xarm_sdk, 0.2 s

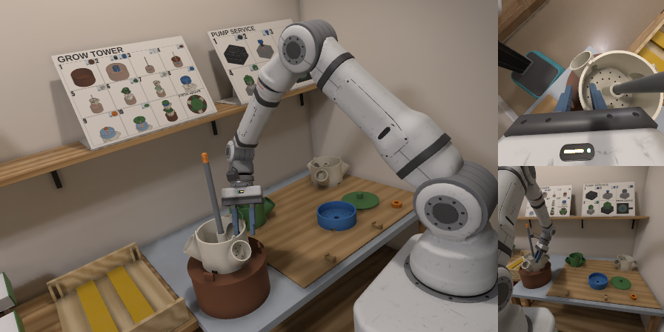R 533 112 200, -33 42 -85, 78 63 1, 33. Camera -108 612 698, 71 -61 -36, -69 -71 -16
arm.set_servo_cartesian([533.3, 112.3, 199.7, 179.2, -32.2, 129.3])
arm.set_gripper_position(253)

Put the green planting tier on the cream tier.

pass
